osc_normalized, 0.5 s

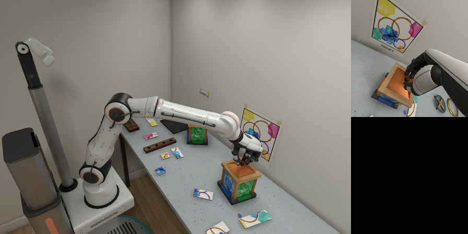R 633 -382 212, 4 0 -100, 96 -28 4, 20, tips 21 47 176, 34 88 178, 8 87 178, -14 59 83, -31 58 76. Base. Camera -94 -799 903, 53 68 -51, 80 -60 2

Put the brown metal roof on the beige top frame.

[-0.213, 0.130, 0.433, 0.006, 0.039, -0.001, 0.32, 0.003, -0.075, 0.000, 0.000, 0.073, 0.000, 0.004, 0.078, 0.000, 0.002, -0.004, 0.040, -0.005, 0.001, 0.025, 0.000, 0.000, 0.000]
